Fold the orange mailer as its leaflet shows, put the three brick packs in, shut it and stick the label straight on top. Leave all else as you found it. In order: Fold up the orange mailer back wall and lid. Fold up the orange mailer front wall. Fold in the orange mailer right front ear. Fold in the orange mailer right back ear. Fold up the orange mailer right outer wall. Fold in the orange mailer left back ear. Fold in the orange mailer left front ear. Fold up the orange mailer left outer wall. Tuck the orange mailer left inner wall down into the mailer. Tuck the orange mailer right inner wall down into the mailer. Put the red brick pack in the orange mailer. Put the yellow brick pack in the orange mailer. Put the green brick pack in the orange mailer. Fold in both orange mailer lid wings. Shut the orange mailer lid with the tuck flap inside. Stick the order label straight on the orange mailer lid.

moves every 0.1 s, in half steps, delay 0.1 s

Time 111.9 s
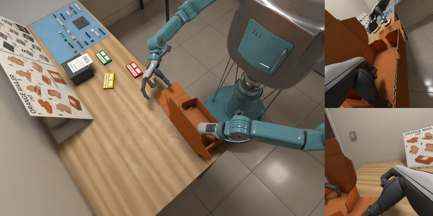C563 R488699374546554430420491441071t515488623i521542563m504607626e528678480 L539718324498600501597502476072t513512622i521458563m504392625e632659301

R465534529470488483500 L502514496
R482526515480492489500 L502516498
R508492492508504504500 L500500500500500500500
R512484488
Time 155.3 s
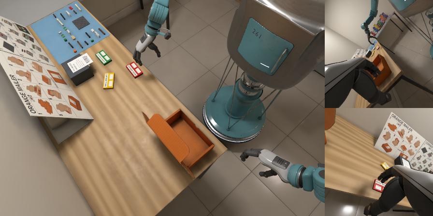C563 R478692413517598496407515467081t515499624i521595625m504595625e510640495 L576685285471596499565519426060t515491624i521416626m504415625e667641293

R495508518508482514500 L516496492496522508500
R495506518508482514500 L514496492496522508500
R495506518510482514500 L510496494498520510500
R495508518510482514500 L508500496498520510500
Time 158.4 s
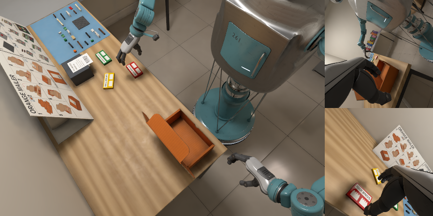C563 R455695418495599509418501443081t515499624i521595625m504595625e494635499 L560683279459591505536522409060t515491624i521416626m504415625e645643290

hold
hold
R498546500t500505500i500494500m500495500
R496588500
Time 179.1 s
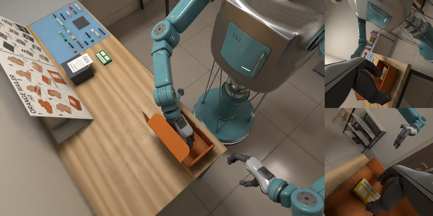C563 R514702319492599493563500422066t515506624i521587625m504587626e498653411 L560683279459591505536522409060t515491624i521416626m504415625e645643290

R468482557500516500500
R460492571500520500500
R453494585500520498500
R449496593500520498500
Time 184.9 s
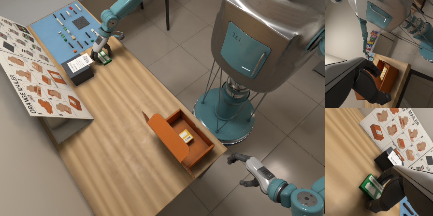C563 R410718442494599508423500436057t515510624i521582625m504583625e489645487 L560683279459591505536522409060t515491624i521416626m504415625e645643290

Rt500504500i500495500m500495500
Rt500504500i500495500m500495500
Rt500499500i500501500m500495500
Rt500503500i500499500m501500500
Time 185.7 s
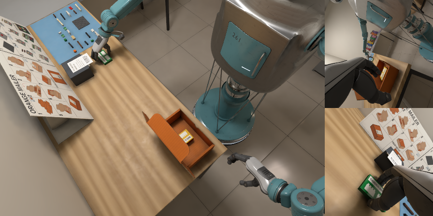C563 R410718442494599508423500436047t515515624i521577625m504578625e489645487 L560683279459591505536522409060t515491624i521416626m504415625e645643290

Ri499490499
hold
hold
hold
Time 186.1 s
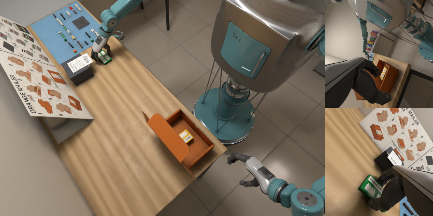C563 R410718442494599508423500436047t515515624i521576625m504577625e489645487 L560683279459591505536522409060t515491624i521416626m504415625e645643290

hold
R508470506
R514444512
R514446510500494500500
R510466500500484500500
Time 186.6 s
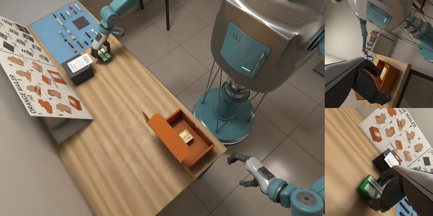C563 R411712443493599508423500436047t515515624i521576625m504577625e490641491 L560683279459591505536522409060t515491624i521416626m504415625e645643290

R512478490500478500500
R519480483500476500500
R525482475500474500500
R531484467500474500500
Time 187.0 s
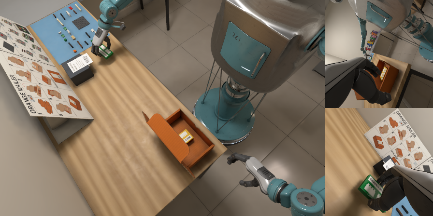C563 R415705441492599507434500424047t515515624i521576625m504577625e491638494 L560683279459591505536522409060t515491624i521416626m504415625e645643290

R537486459500474498500
R543486453500474498500
R550486447500472500500
R554486444500472500500e498492500
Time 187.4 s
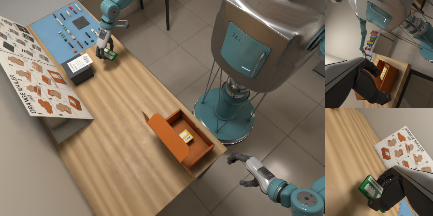C563 R422703433491599506448500414047t515515624i521576625m504577625e491638495 L560683279459591505536522409060t515491624i521416626m504415625e645643290

R556488438498474498500e496494496
R560488434498474498500
R566490428500474500500
R568490426500474500500
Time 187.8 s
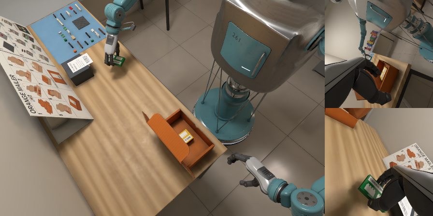C563 R434700420490599504467500406047t515515624i521576625m504577625e490637494 L560683279459591505536522409060t515491624i521416626m504415625e645643290

R570492422500474500500
R570492422500474498500
R572494420500474498500
R574494418498474500500
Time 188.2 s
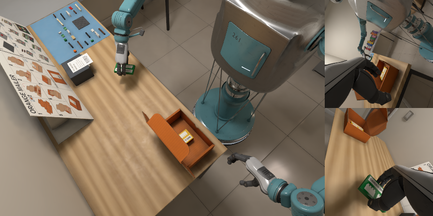C563 R449698403490599502486501401047t515515624i521576625m504577625e488640489 L560683279459591505536522409060t515491624i521416626m504415625e645643290

R577494416498474500500
R577494416500474498500e482520443
R575496416500474498500
R572496418500474500500
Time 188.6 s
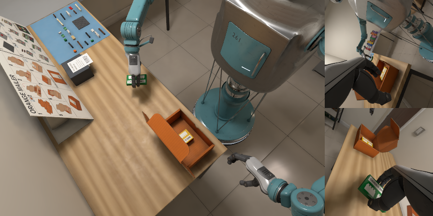C563 R467697383490600500507500400047t515515624i521576625m504577625e484646475 L560683280459591505536522409060t515491624i521416626m504415625e645643290

R572496420500474500500
R572496422498474500500
R568498424498472500500
R566500426500474500500
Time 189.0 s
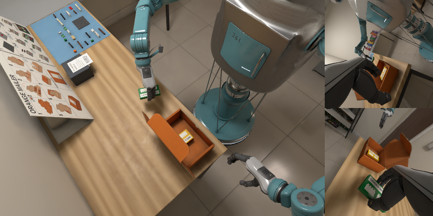C563 R483696366490599497527500404047t515515624i521576625m504577625e483651459 L560683279459591505536522409060t515491624i521416626m504415625e645643290

R564500424500476500500
R562500422498476500500
R559500416498476500500
R557500410500478500500e519496401
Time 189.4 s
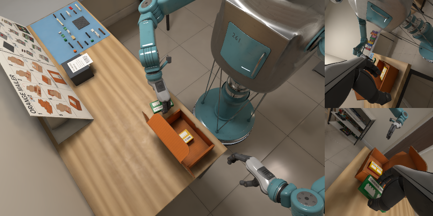C563 R497696349491599495544500410047t515515624i521576625m504577625e485654440 L560683279459591505536522409060t515491624i521416626m504415625e645643290

R553498406500480500500
R549498407500480500500
R546502417498480500500
R542506429498482500500
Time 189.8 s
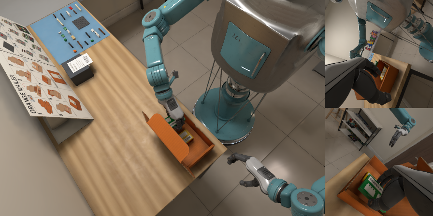C563 R508696329492600495558500419047t515515624i521576625m504577625e492652419 L560683279459591505536522409060t515491624i521416626m504415625e645643290

R532524443
R523542459
R513554478
R504552494
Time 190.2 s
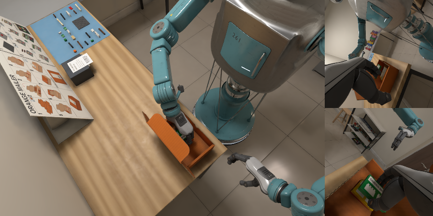C563 R514701319492600494563500422047t515515624i521576625m504577625e499653410 L560683279459591505536522409060t515491624i521416626m504415625e645643290

R500540500
R498524502
R500510500
hold
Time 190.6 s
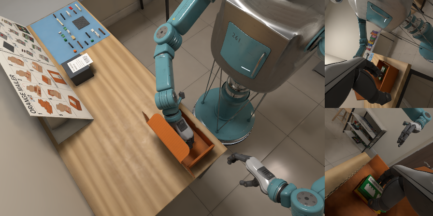C563 R515710318492599493563500422047t515515624i521576625m504577625e502657409 L560683279459591505536522409060t515491624i521416626m504415625e645643290

hold
hold
hold
Rt501510499i500494499m500497500
Rt500503500i500498500m500499500
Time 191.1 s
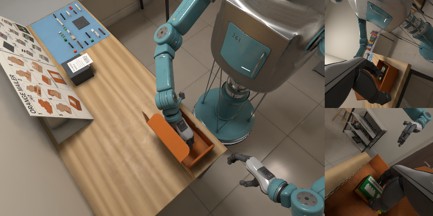C563 R515710318492599493563500422047t515515624i521576625m504577625e502657409 L560683279459591505536522409060t515491624i521416626m504415625e645643290

Rt500499500i500501500m500501500
Rt500499500i500501500
Rt500499500i500502500m500502500
Rt500498500i500502500m500502500
Rt500495500i500506500m500506500
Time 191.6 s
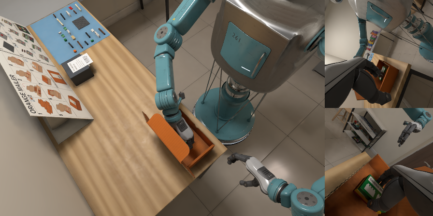C563 R515710318492599493563500422052t515512624i521579625m504579625e502657409 L560683279459591505536522409060t515491624i521416626m504415625e645643290

Rt500496500
Rt500498500
hold
hold
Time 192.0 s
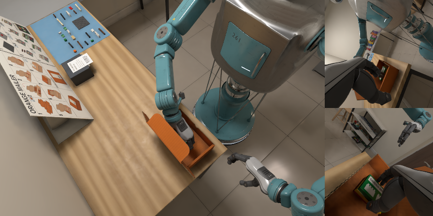C563 R515710318492599493563500422061t515509624i521584625m504584625e502657409 L560683279459591505536522409060t515491624i521416626m504415625e645643290

hold
R500498500
R500484500
R498466502
R492448512
R485440526500498500500e467472523
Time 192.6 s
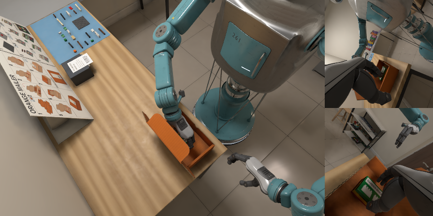C563 R514705319492599493563500422061t515509624i521584625m504584625e501655410 L560683279459591505536522409060t515491624i521416626m504415625e645643290

R477454541498496500500e461482541
R470480555496494500500
R460496569492494500500
R454496579492494500500
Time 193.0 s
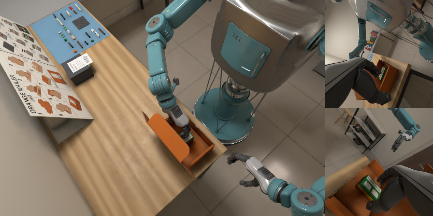C563 R507697330492599489566497425061t515509624i521584625m504584625e491653423 L560683279459591505536522409060t515491624i521416626m504415625e645643290

R449498589492494500500
R447498592492494500500
R445498590494494500500
R445496586494492500500
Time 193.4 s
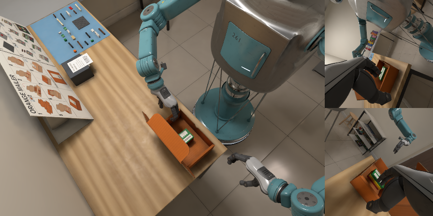C563 R496696349492598483569493428061t515509624i521584625m504584625e485655443 L560683280458591505536522409060t515491624i521416626m504415625e645643290

R448496582492492502500e490488584
R450494577490492502500
R450488575490492500500
R450486573492492500500
